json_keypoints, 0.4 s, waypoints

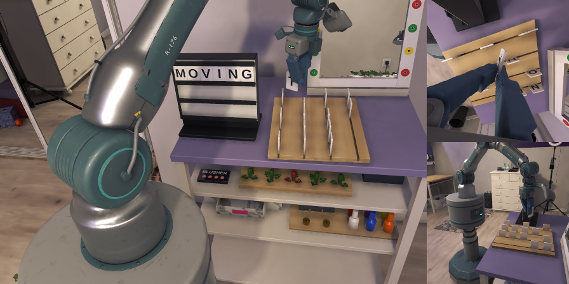R 688 -27 156, 1 8 -100, 99 -14 0, 3. Camera -179 -437 638, 60 54 -58, 61 -79 -11
{"arm": {"points": [686.7, -37.0, 276.0, 676.6, -25.8, 156.4, 699.1, -29.0, 156.4]}}

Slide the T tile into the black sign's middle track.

{"arm": {"points": [628.0, -21.0, 275.1, 614.9, -15.0, 155.5, 633.8, -8.3, 155.5]}}
